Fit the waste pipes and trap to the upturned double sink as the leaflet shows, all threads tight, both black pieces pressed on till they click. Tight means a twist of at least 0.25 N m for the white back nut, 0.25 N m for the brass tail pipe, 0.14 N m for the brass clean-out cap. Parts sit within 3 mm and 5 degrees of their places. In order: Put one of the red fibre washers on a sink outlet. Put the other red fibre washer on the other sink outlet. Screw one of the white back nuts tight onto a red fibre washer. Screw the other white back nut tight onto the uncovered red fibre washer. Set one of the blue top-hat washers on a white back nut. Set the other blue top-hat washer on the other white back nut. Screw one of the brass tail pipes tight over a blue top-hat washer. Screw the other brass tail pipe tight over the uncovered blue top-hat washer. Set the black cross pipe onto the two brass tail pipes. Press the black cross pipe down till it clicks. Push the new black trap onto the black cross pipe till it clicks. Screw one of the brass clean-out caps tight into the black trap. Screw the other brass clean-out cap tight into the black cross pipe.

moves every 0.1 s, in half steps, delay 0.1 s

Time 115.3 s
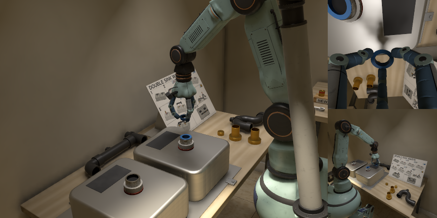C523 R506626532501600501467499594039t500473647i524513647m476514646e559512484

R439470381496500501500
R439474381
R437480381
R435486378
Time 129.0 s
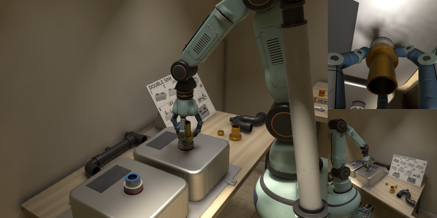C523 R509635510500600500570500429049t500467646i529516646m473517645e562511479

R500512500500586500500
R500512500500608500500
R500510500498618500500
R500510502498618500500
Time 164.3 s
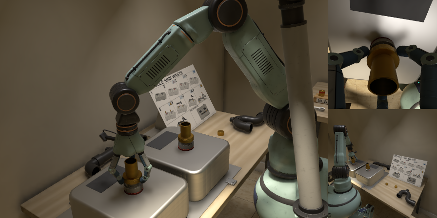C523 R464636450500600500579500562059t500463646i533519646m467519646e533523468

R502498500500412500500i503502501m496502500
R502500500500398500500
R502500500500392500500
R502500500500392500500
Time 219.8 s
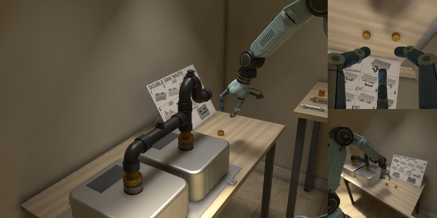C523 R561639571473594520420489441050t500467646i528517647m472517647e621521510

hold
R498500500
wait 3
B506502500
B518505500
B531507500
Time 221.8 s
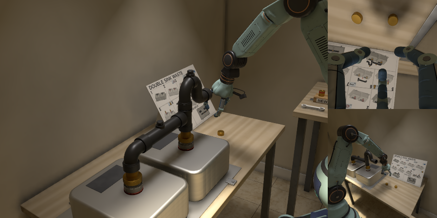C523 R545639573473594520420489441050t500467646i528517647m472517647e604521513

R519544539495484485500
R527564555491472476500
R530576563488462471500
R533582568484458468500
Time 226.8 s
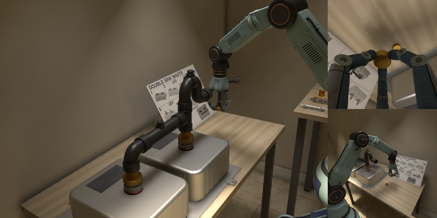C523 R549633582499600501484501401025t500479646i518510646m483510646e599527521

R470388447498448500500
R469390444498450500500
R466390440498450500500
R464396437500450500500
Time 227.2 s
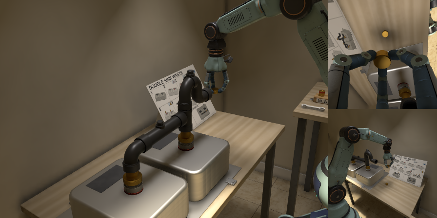C523 R544611572500600501518501402025t500479646i518510646m483510646e603522513

R462398435500450500500
R461404433498452500500
R458406426498450500500
R455412421498450500500
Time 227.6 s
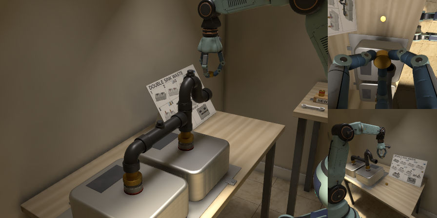C523 R534586555500600501558501418025t500479646i518510646m483510646e606517504

R452420416498452500500
R449430412498458500500
R444444405500466502500
R445458403500474502500
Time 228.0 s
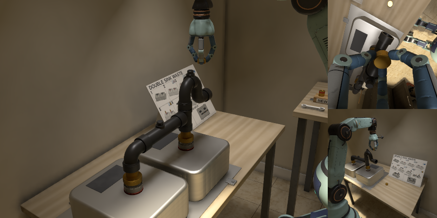C523 R524569536500600501582500443025t500479646i518510646m483510646e602518500

R454478417498486500500
R464500437498494500500
R480516467
R494522489
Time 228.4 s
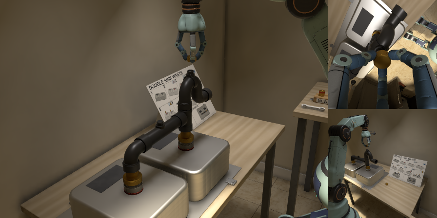C523 R515565520500600501587500451025t500479646i518510646m483510646e597520497

R500516500
hold
hold
hold
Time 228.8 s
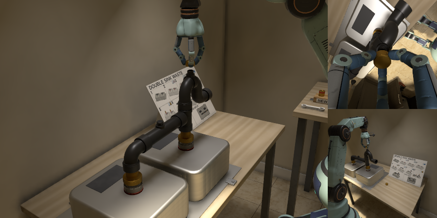C523 R514569519500600500587500451025t500479646i518510646m483510646e598520497

R502508502
R502518502498500500500
R500522500
R500522500
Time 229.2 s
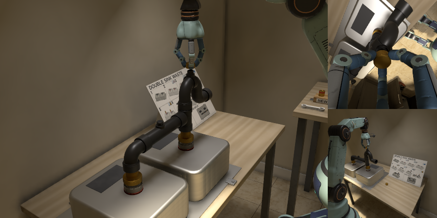C523 R514572519500600499587500451025t500479646i518510646m483510646e598520497

R500520500
R500516500
hold
R500506502
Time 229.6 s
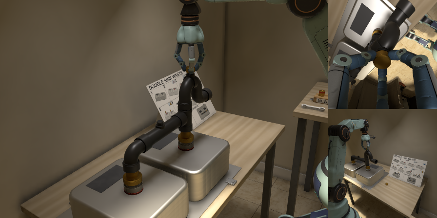C523 R514574519500600499587500451024t500479646i517510645m483510646e598520497

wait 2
R500506502500528500500
R500506502500560500500
R500506502500588498500
R499506504500606498500
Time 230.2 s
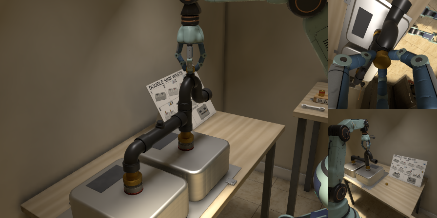C523 R514574519499600499569500427024t500479646i518510645m483510646e599519497

R499506504500614500500
R499506504500620500500t500517492m521485486
R499506504498620498500
R499506504498618498500
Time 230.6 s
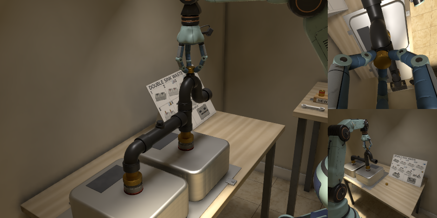C523 R514574519499600500489500401024t500480645i518510645m483511646e598519497

R499506504500618500500
R499506504500620500500
R501506504500620500500
R501506504498618498500
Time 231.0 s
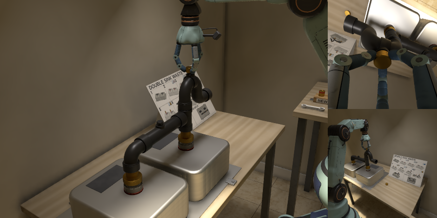C523 R514575519499600500416499446024t500480645i518510645m483510645e599519497

R501506504498618498500
R501506504500620500500
R501506504500620500500
R501506504498620500500
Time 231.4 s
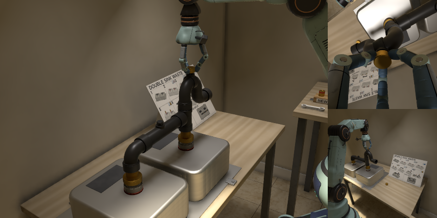C523 R514575519500600501405499531024t500479645i519510645m484511645e598519497

R501506504500618500500i477489487m519484487
R502506502500616498500
R502506502500616498500
R502506502500618500500
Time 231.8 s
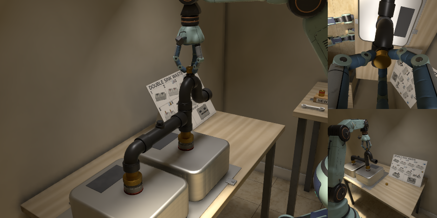C523 R514575519500600500454500589024t500479646i519509645m484510645e598520497

R502504502500618500500
R502504502498622500500
R502504500500618500500
R502502500500618498500
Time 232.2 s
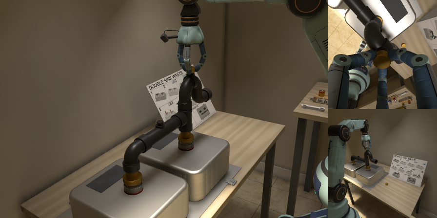C523 R515575519500600499550501587024t500478646i518509645m483509645e599519497

R500500500500620498500
R500500502500614500500
R500500502500590500500
R500500502500562500500t500514494i483492492m516489491
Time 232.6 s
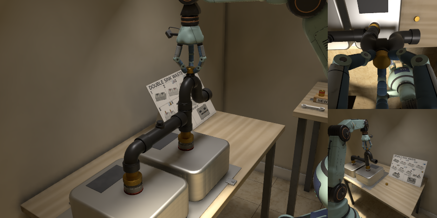C523 R515575519500600500598500519025t500478646i517510645m482509645e599519497

R500500502500534500500t500505498i494497498m506496498
R500500500500514500500t500499500i501500500m500501500
R500500500500500498500t500497500i503501500m498501500
R500500502500488498500t500495500i505502500m497502500
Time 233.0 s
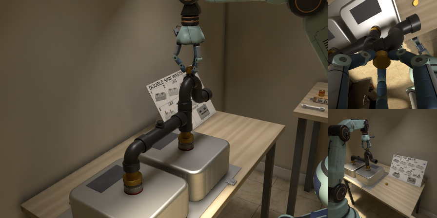C523 R515575519500600500600500497027t500477646i518510646m481510646e599519497

R500500502500460500500
R500500500500432500500t500498500
R502498500500410500500i501501500m499501499
R500500500500394500500t500499500i501501500m498502500
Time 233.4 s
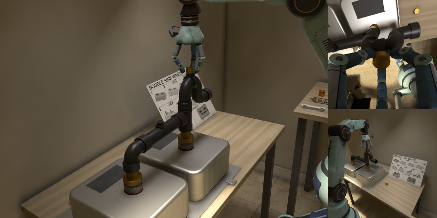C523 R515574519501600500594499534035t500473646i522512646m478512646e598520497

R500500500500386502500i502502500
R500500500500384502500i502502501m498502501
R502500500500386500500
R500500502502386500500t500499501i501501501
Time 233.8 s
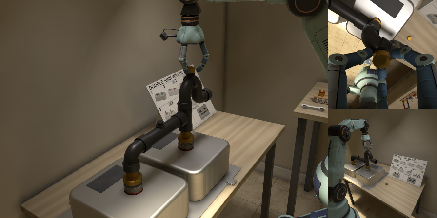C523 R515574519500600500536500593039t500472646i524514646m476513646e598520497

R500500502500386500500m499501500
R500500500500386500500t500499500
R500500500500386500500
R498500500500386500500
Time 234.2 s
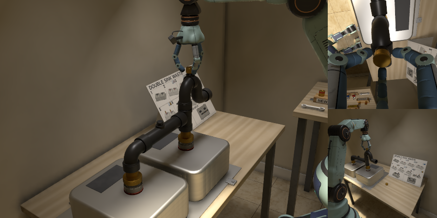C523 R515574520500600500453500588041t500471647i525514647m475514646e598519497

R498500502500384500500
R498500502500386500500
R500500500500384500500
R500500498500386500500
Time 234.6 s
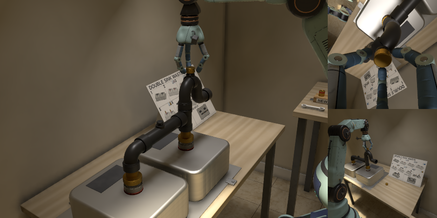C523 R514574520500600500402500520042t500471646i525514647m475514646e598520497

R500500500500386500500
R498500500502386502500
R498500500502388502500
R500500498500390500500t500504500i496497500m504498500
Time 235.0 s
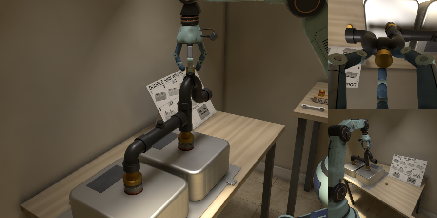C523 R514574520499600500415500447042t500471646i525514647m475514646e598520497

R500500498500402498500
R500500500500420500500t500504500i495497500
R500500500500444500500t500504500i495497500m504498500
R500500500502470500500t500504500i495497500m504498500
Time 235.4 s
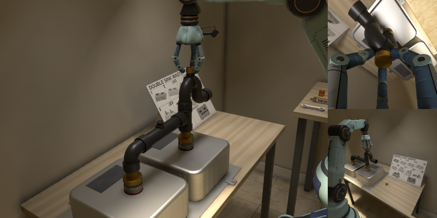C523 R514574519500600499478499402033t500475646i521512647m479513646e598520497

R500500500500486500500t500504500i500500499m504498500
Rt500504500i500500499m501499500
R500500502500500500500t500504500m499500500
Rt500503498i492495497m506497497
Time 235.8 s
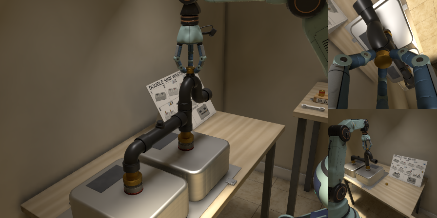C523 R514574519500600499488499401029t500479647i521512647m480511647e598520497

R500500500500504500500t500509495i482489492m516491492
R500502500500528500500t500512494i480488490m519489490
R500502500500556500500m518490491
R500500502500586500500i481491491
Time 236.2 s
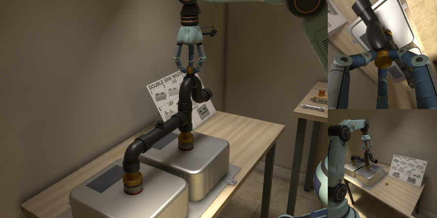C523 R514575519500600500479500402025t500480645i519510646m482511646e598520497

R500500502500606500500
R500500502500618500500i480491490m517490491
R500500502500620500500t500514493i477489488m519489489
R500500502500620500500t500516492i475488486m521487487
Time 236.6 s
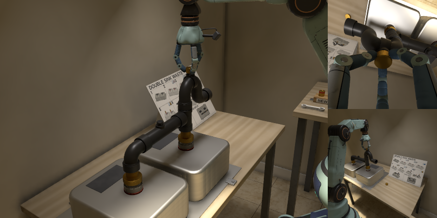C523 R514575519500600500412500453025t500480646i519510646m483510646e598520497

R500500502500618500500t500517492i473488485m522487487
R499500504500616500500
R501500504500618500500
R501500504500618500500
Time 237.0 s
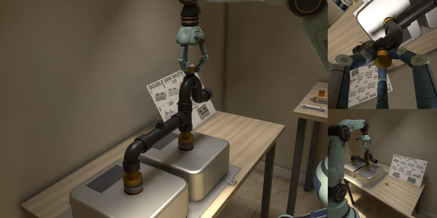C523 R515575519500600500404500528024t500480646i519510646m483510646e598520497

R501500504500618500500
R501500504500620500500
R501500504500618500500
R501500504500620500500
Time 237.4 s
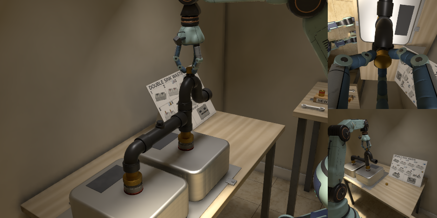C523 R515575519500600500461500592024t500480646i519509646m483510646e598519497

R502500502500620500500t500518491i474490485
R502500502500618500500
R502500502500620500500
R502500502500618500500
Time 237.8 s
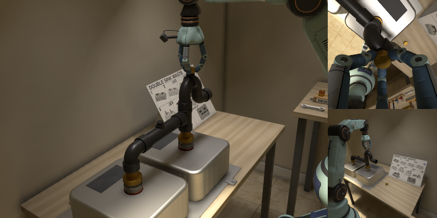C523 R514575519500600500558500582024t500480646i518510646m482509646e599519497

R502500502500614500500
R502500502500592498500
R502500502500564498500t500514494i481492491m518492491
R502500502500536500500t500505498i493497497m507497497
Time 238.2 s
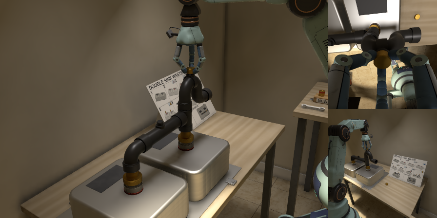C523 R514575519500600500598500520024t500480646i518510646m482509646e598520497

R504500503500512500500t500499500i501500500m499500500
R504500503500500500500t500497500i503501500m498501500
R502500502500488500500t500495500i504503500m497503500
R502500502500460500500t500494500i506504500m495505500
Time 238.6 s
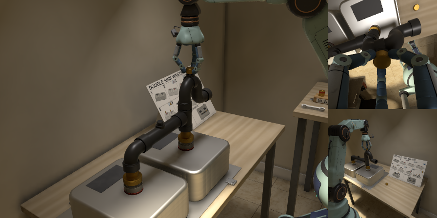C523 R515575519500600500599500511030t500476646i520510646m479510646e599519497

R500498500500430500500t500493500m495505500
R500498500500408500500t500497500m497503500
R500500500500394500500
R500500500500388500500
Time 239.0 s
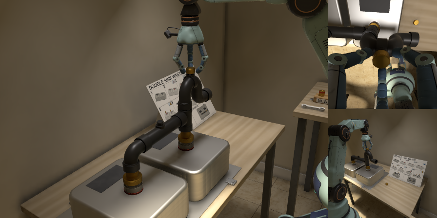C523 R515575519500600500578500563042t500470646i525514646m475514646e598520497

R500500500500388500500
R500500502500388500500
R500500502500384500500
R500500500500384500500
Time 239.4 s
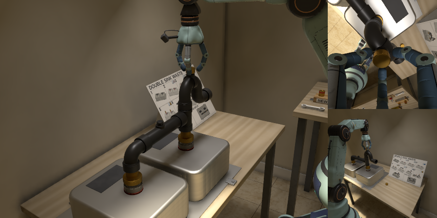C523 R515575519501600500504500600042t500471646i525514646m475514646e598520497

R500500500500386500500
R500500500500388500500
R500500502500384502500
R500500502500386502500
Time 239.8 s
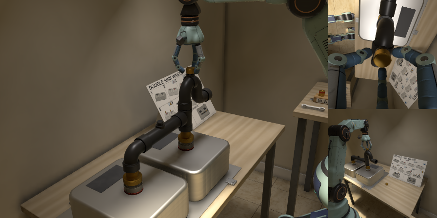C523 R515575519500600500426500567042t500471646i525514646m475514646e599519497

R500500500500386500500
R498500500502386500500
R498500500502386500500
R500500498500386500500
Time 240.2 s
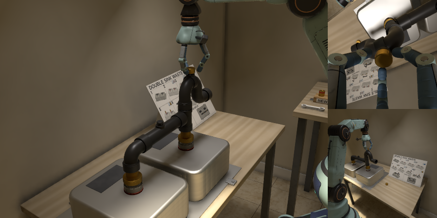C523 R514575520500600500400500497042t500471646i525514646m475514646e599519497

R500500498500384500500
R498500500500388500500
R498500500502390500500t500505500i496498500m504498500
R500500500502398500500
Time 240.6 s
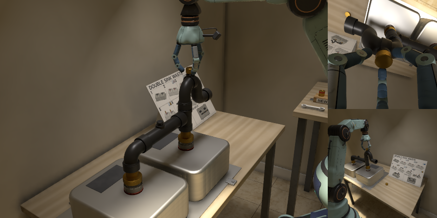C523 R514575519500600500445500416042t500471646i525514646m475514646e598520497

R500500498500416500500
R500500500500444500500t500505500i496498500m504498500
R500500500500470500500i496498500m504498500
R500500500500488500500t500505500i496498500m504498500
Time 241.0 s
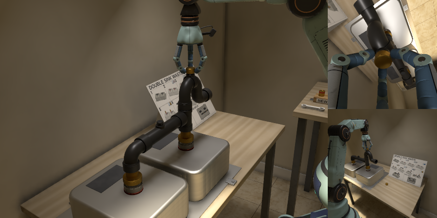C523 R514575519500600500496500400031t500477646i521512646m479512646e598520497

R500500500500496500500t500505500i501500500m499500500
Rt500503499i496498498m504498498
Rt500509495i486492493m514492493
R500500500500506500500t500515492i478487488m522487488
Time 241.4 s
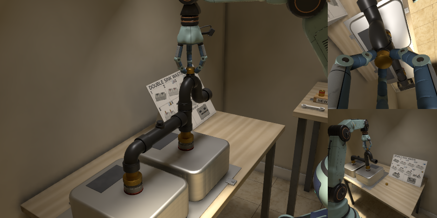C523 R514575519500600500500500400029t500480647i521512647m480512647e598520497

R500500500500528500500t500512494i482490491m518490491
R500500500500556500500
R500500502500586500500t500512494
R500500502500606500500t500513494i481491491m517490491
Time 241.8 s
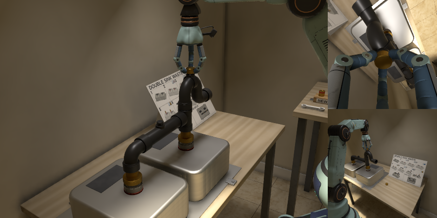C523 R514575519500600500470500405025t500481646i519510646m482511646e598520497

R500500502500616500500t500514494i480490490m518489490
R500500502500620500500t500515492i477489487m520487488
R500500502498618500500t500517492i475488486m522486487
R500500502498618500500t500517491
